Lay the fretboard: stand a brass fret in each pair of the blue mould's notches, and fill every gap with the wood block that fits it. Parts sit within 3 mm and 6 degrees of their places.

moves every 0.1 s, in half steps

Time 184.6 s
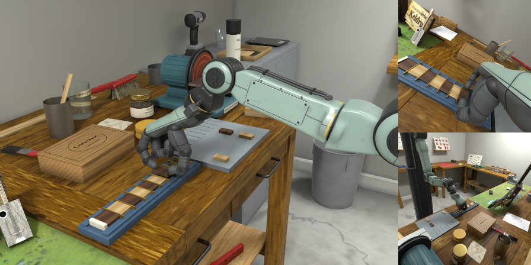C524 R477607436492599486415501552019t523530629i523582630m508554576r487551568e582562387

R500504504505500493500
R497506499508500486500
R496508498511500482500
R496508498509500483500
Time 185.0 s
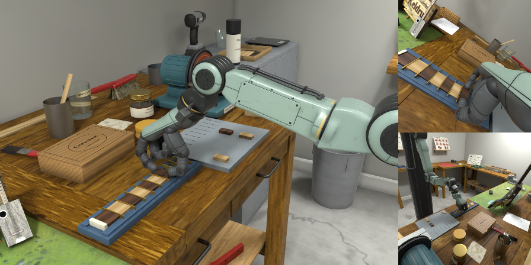C524 R477608436501600491415505552019t523530629i523582630m508554576r487551568e579561388

R496504500506500490500
R496500500503500498500
R499504498504500507500
R503508498507500512500
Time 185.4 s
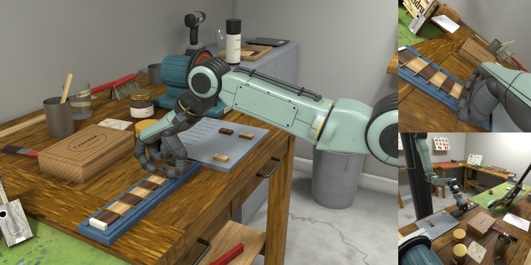C524 R477609436503600495415505552019t523530629i523582630m508554576r487551568e578561387

R502506499505500509500
hold
hold
R500500500
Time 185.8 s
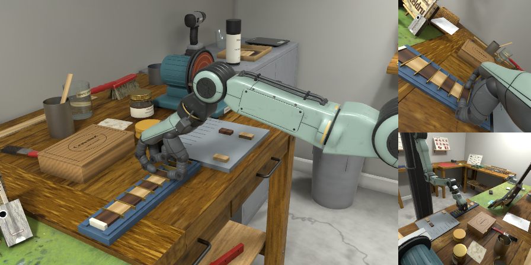C524 R477609436499600497415501552019t523530629i523582630m508554576r487551568e581562386

Rt500507498i501493498
Rt500502499i500498499
Rt500499500i500501500
hold
Rt500498500i500501500
Rt500498500i500502500m500499502r500499502
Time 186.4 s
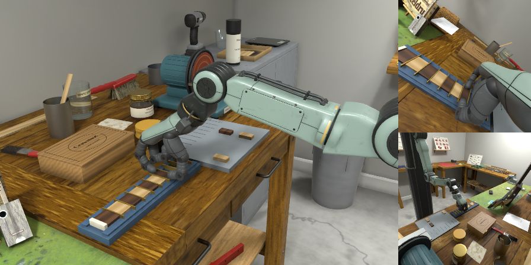C524 R477609436499600497415501552020t523529629i523582630m508554576r487551568e581562386

Rt500497500i500504500m500499506r500498506
Rm500500507r500499506
Rm500500507r500499507
Rm500500506r500499506
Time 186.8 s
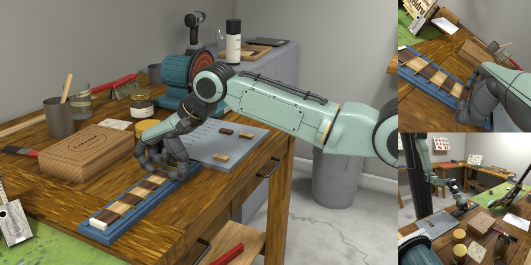C524 R477609436499600497415501552025t522526629i523586630m508554584r487550575e581562386

Rm500499505
Rm500499504r500499503
R500498500
R500496500
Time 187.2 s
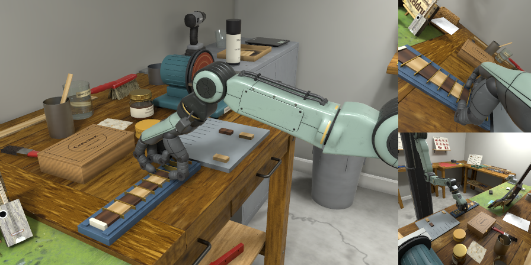C524 R477609436499600497415501552024t522526629i523586630m508552589r487548579e581562386

R500492500
R500486500
R501480502
R511478512
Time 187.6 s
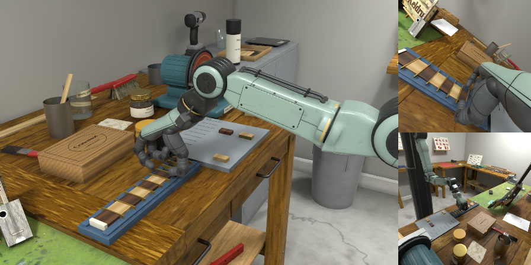C524 R477606436499600497415501552024t522526629i523586630m508552589r487548580e581562386

R526480525
R545488543500500500500
R563496561
R568500567502500499500
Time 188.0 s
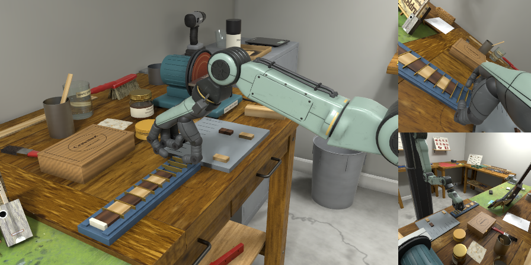C524 R486603446499600497415500552024t523526629i523586630m508552589r487548580e584563387

R568502567
R567500568
R567500568502500499500
R568500567
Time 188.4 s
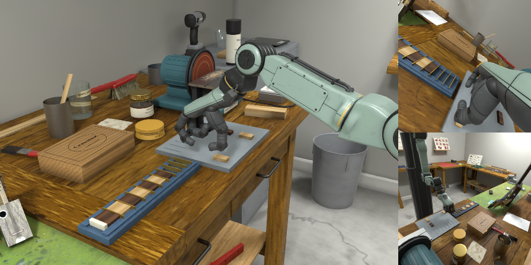C524 R501604461499600498415500552024t523526629i523586630m508552589r487548580e589563390

R569500569
R569500569
R568500567503500498500
R567500568
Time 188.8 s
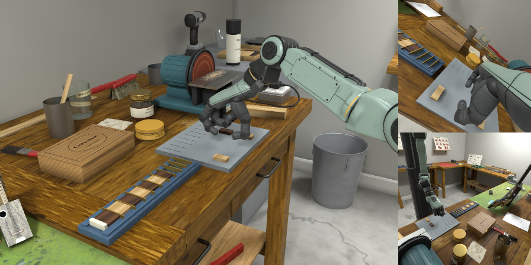C524 R517604476499600499415500552024t523526629i523586630m508552589r487548580e591563394

R566500566
R558504557
R546508545
R527514526
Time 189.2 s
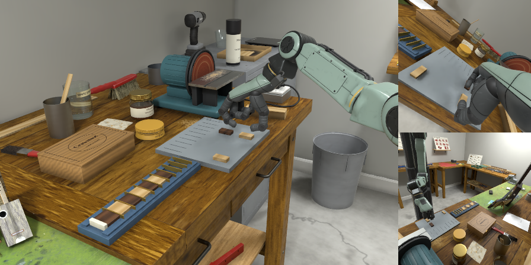C524 R528604488499600499415499552024t523526629i523586630m508552589r487548580e593561400

R509518508
R501514502
R500508500
hold
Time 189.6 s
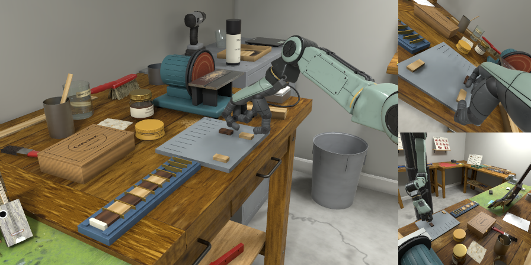C524 R531607490500600500415500552024t523526629i523586630m508552589r487548580e593561400

hold
hold
R499508498
R499516498501500497500
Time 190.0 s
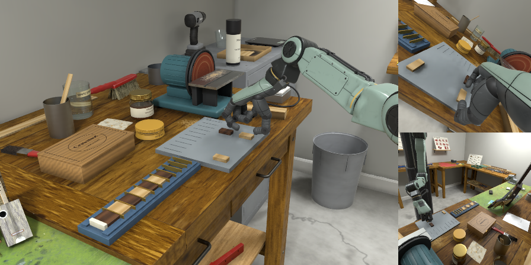C524 R531608490500600500415500552024t523526629i523586630m508552589r487548580e593561400

R500516500
R500510500
hold
hold
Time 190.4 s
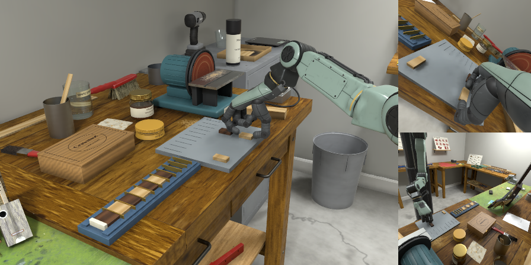C524 R531611490501600500415501552024t523526629i523586630m508552589r487548580e593561400

R500500500t500502500i500498500
Rt500506500i500495500
Rt500509500i501492500
Rt499509500i500495500
Rt500498499i500499499
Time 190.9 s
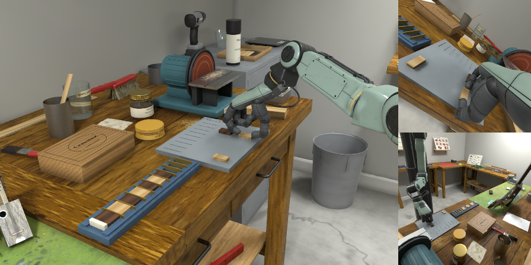C524 R531611490501600500415501552017t522531630i523582631m508552589r487548580e593561400

Rt501501498i501496498m500500498r500501498
Ri501495498m500499496r500500496
Rt501505498i501495498
Rt500506498i501494498m500500496r500500496
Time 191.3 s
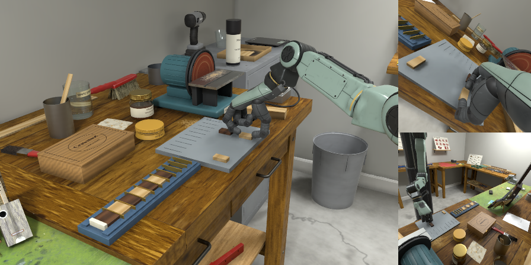C524 R531611490501600500415501552018t523530629i523581630m508552586r487548576e593561400

Rt500507498i501493498m500500496r500500497
R500498500i501492498m500500496r500500497
R500490500t500508497m500500496r500501497
R500480500t500509497i501491497m500500496r500501497
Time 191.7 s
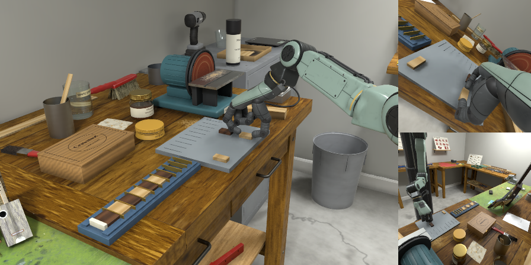C524 R531610490501600500415501552018t523530629i523581631m508552582r487548573e593561400

R495468496
R487462489498500501500t500510497i501490496m500501497r500501497
R466472469497500502500
R445486448497500502500
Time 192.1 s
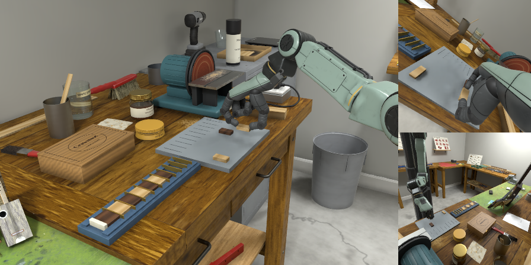C524 R527603486500600499415500552018t522530629i523581631m508553577r487550569e592561399

R435494438495500503500m500501499r500502499
R434498437495500503500
R435500438493500504500
R437502439494500506500
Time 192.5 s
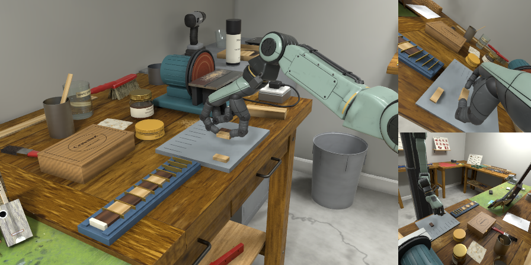C524 R513602472498600495415501552019t522530629i523581631m508554576r487552568e590562394

R435502438494500506500
R435500438493500504500
R435500438495500503500
R436500437496500505500
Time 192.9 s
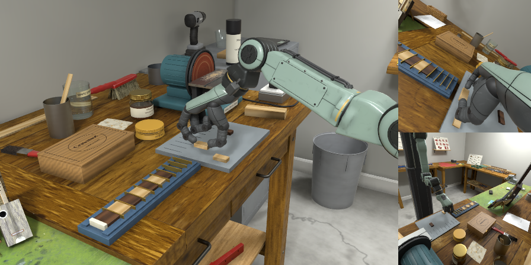C524 R498602458495600491415501553019t522530629i523581631m508554576r487552568e587562391

R436500437496500505500
R437500439495500503500
R444502447
R454504455
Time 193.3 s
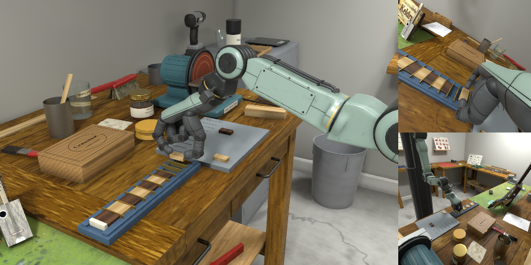C524 R484603445494599488415501553019t522530629i523581631m508554576r487552568e583562389

R471508473499500503500
R486512487
R497512495
R500508500
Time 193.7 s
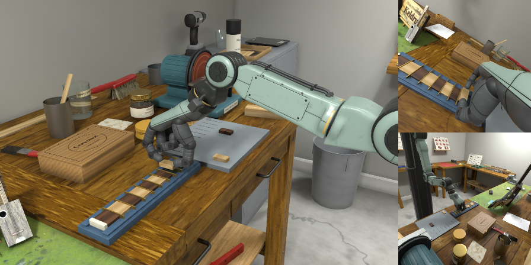C524 R480605441493599488415500553019t522530629i523581631m508554576r487552568e582562388

hold
hold
R500500500
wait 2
R502500499495500503500
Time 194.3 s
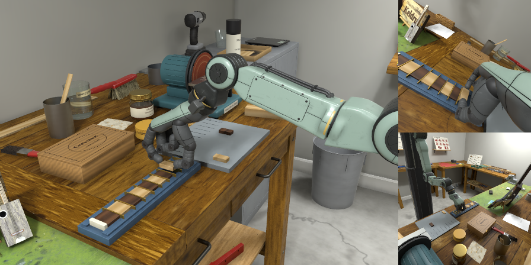C524 R480606441493599488415500553019t522530629i523581631m508554576r487552568e583562388

R502502499491500505500
R500506500
R500508500
R502504503
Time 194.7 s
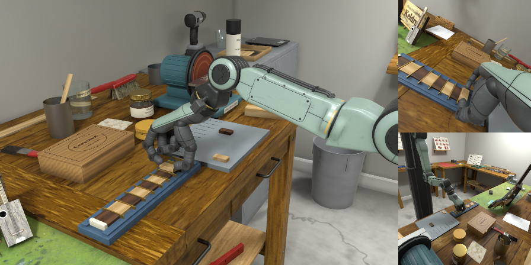C524 R480607441491598484415500553019t522530629i523581631m508554576r487552568e583562388

R504502507499500498500
R502502503503498494500
R497504499508498486500
R496506498512500481500
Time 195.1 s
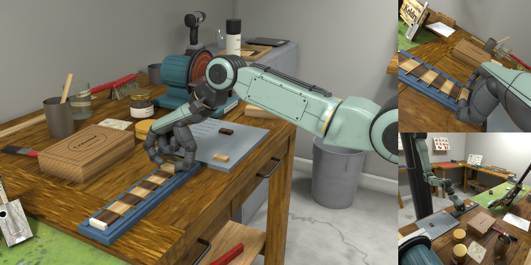C524 R480607442496599487415503552019t522530629i523581631m508554576r487552568e581562389

R496508498511500482500
R495504499506500490500
R496502500503500498500
R500504500506500506500
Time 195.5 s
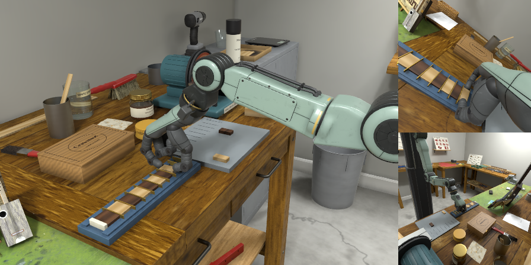C524 R480608442504600493415507553019t522530630i523581631m508554576r487552568e578561389

R502508496507500512500
hold
R500502500502500503500
hold
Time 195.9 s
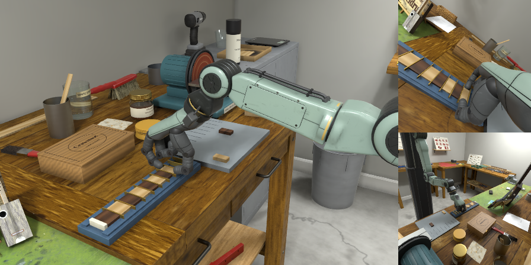C524 R480609441499600496415501553019t522530630i523581631m508554576r487552568e582562387

hold
Rt501507497i501493497
Rt500503499i500497499
Rt500499500i500501500
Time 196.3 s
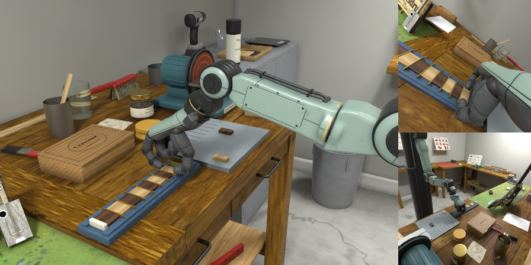C524 R480609441498600496415501553019t523530629i523581631m508554576r487552568e582562387

hold
Rt500498500
Ri500502500
Rt500497500i500504500
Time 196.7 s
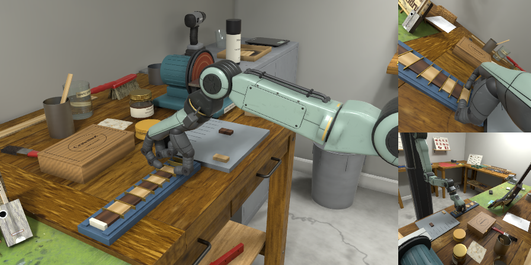C524 R480610441498600496415501553021t522528629i523582631m508554576r487552568e582562387

Rt500497500i499505500m500499504r500498503
Rm500499508r500499506
Rm500498509r500499506
Rt500500499m500500507r500499506
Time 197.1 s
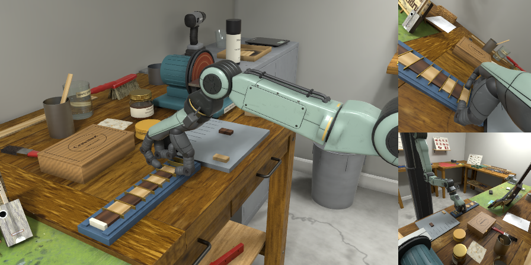C524 R480610441498600496415501553026t522525629i522587631m508552584r487551573e582562387

Rm500500505r500498505
R500498500r500498505
R500496500m500500502
R500492500
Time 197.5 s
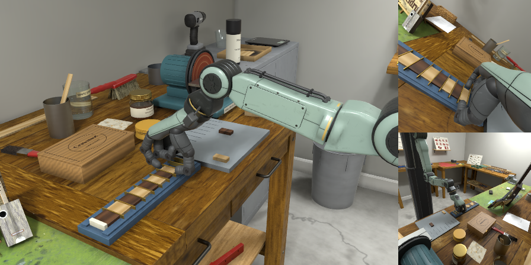C524 R480609441498600496415501553025t522525628i522587631m508552589r487548579e582562387

R500486500
R501480502
R510476513
R520478530
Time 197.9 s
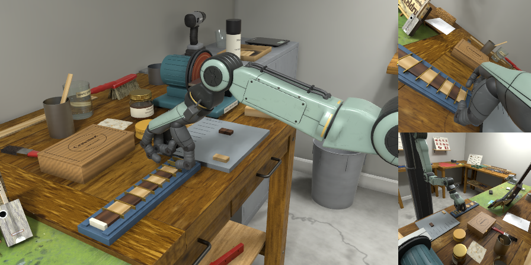C524 R480605442498600496415500553025t522525628i522587631m508552589r487548580e582562388

R535488554
R549498573502500499500
R555500584
R555500584502500499500
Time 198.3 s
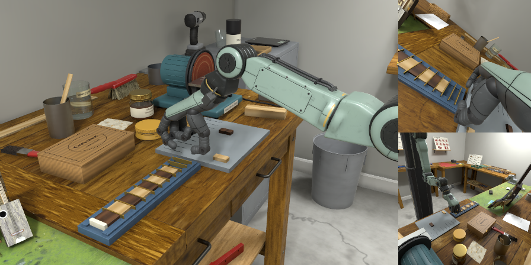C524 R490604457498600497415500553025t522525628i522587631m508552589r487548580e583562392

R555500584
R555500584503500498500
R555500584
R556500586503500498500
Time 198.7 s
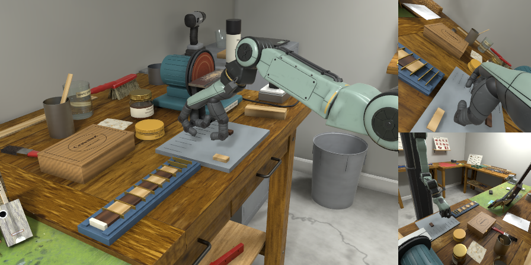C524 R502604476499600498415500552025t522525628i522587631m508552589r487548580e584560399

R556498586
R554500582
R547502570502500499500
R535508554
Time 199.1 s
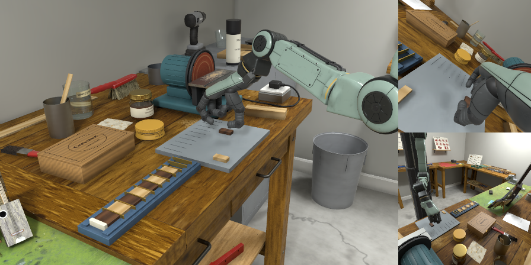C524 R514604494499600499415500552025t522525628i522587631m508552589r487548580e585557409

R520514530
R507516512
R501514502
R500510500
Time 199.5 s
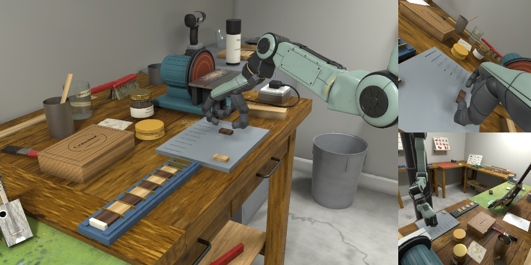C524 R517607498500600500415500552025t522525628i522587631m508552589r487548580e585556411

hold
hold
hold
R501508497
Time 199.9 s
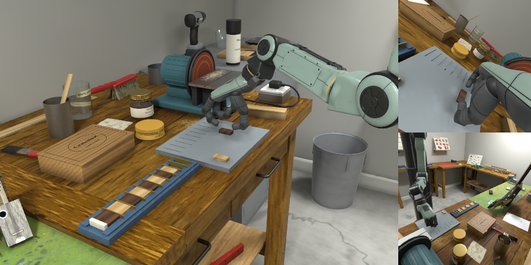C524 R517608499500600500415500552025t522525628i522587631m508552589r487548580e585556411

R502514496502500499500
R503514498
R500510500
hold
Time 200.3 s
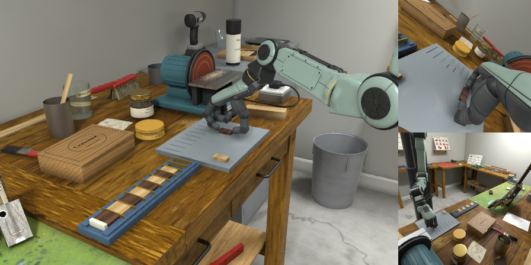C524 R517611498500600500415500552025t522525628i522587631m508552589r487548580e586557410

R500500500
Rt500502500i500498499
Rt500505500i501494499
Rt500508500i501491500
Rt500510500i501495500
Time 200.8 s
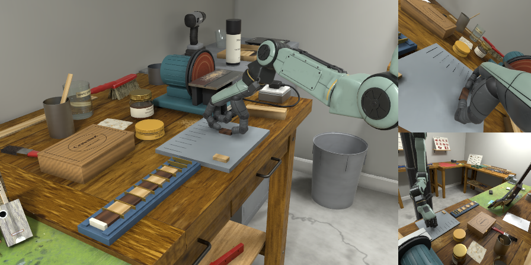C524 R517611498500600500415500552018t522530629i523582630m508552589r487548580e586557410

Rt500503500i500501500
Rt500500498i500497498m500500499r500500499
Rt501502498i501492497m500500496r500500496
Rt501505498i502490497
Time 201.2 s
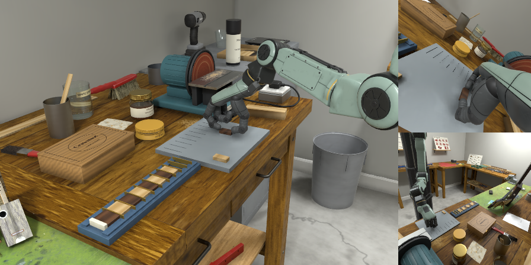C524 R517611498500600500415500552018t522529628i523581630m508552588r487548578e586557410

Rt501507498i501492497m500500496r500500496
Rt500509497i501490497m500500496r500500497
Rm500500496r500500497
Rm500500496r500500497
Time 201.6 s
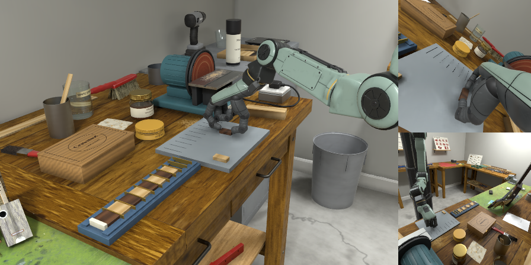C524 R517610498500600500415500552018t522530629i523581631m508552583r487548574e586557410

R500500500t501509497m500500496r500501497
R500492500
R499482498m500501497r500501497
R497468495
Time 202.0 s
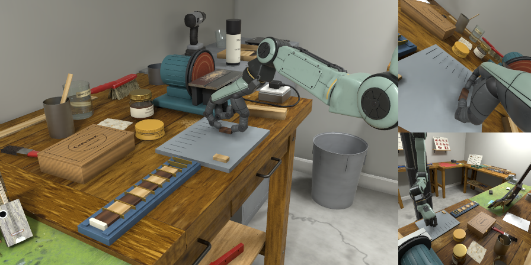C524 R517609498500600501415500552018t523530629i523581631m508553578r487549570e586557410

R490460487498500501500
R473470460495500503500m500501499r500502499
R456486435495500503500
R449496423494500501500
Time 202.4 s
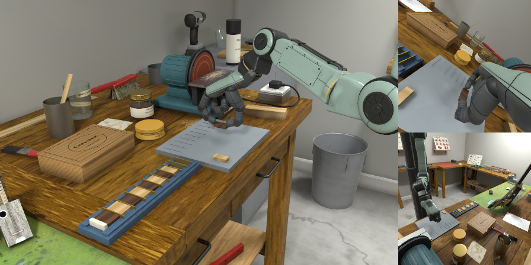C524 R512602490498600498415500552019t523530629i523581631m508554576r487551568e585558406

R447500420493500504500
R450502420491500505500
R449500423491500505500
R449500423491500505500
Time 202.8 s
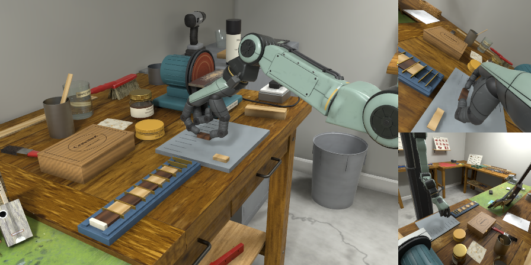C524 R500602472496600493415500552019t523530629i523581631m508554576r487551568e584560398

R449500423493500504500
R448500421493500504500
R449502423493500504500
R455502434
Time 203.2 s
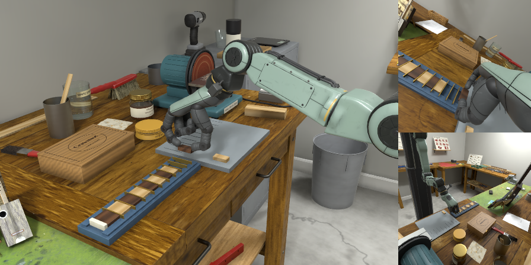C524 R488602454493599488415501553019t523530629i523581631m508554576r487551568e583561392

R465502446
R478508466
R490514483
R497514495
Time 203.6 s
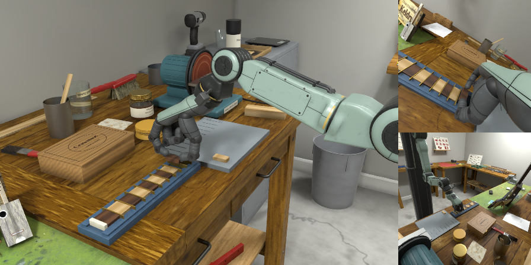C524 R483604446493599488415501553019t523530629i523581631m508554576r487551568e583562390

R500508500499500503500
R500504500
hold
R500500500
